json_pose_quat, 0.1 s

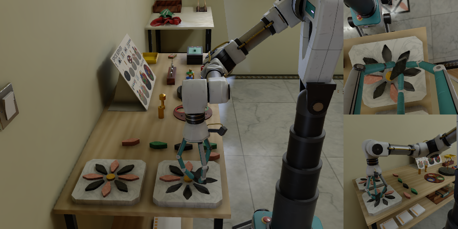R 384 232 66, -6 4 -100, 58 81 0, 27, tips 0 -22 199, 17 10 198, -16 10 198. Camera 342 1148 784, 12 -87 -47, -99 -12 -2
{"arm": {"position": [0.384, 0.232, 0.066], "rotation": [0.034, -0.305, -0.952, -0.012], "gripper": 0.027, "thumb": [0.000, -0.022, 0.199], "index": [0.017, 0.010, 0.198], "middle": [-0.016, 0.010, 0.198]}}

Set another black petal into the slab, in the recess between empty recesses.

{"arm": {"position": [0.371, 0.248, 0.057], "rotation": [0.036, -0.334, -0.942, -0.016], "gripper": 0.013, "thumb": [0.000, -0.005, 0.194], "index": [0.003, -0.003, 0.192], "middle": [-0.002, -0.004, 0.192]}}
